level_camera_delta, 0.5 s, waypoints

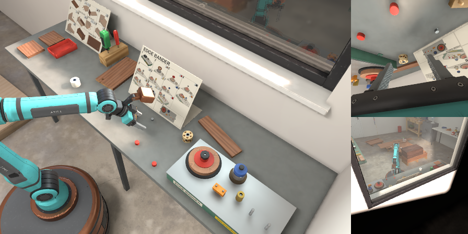R -146 1017 809, 58 80 17, -29 1 96, 78. Base. Camera 1175, 1 77 63, 100 -2 0

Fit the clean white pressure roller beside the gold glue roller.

R337525649501453500500 B500500500
